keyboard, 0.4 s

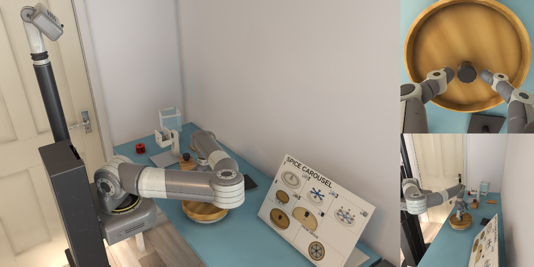R -26 993 1268, 0 100 0, -46 0 89, 42, tips 0 -34 176, 30 124 157, 0 31 178, -30 123 159. Camera 1073, -3 47 88, 100 5 0

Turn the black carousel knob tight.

> a1 f2 s1 x13 thumb 0 8 0 middle 0 -7 0
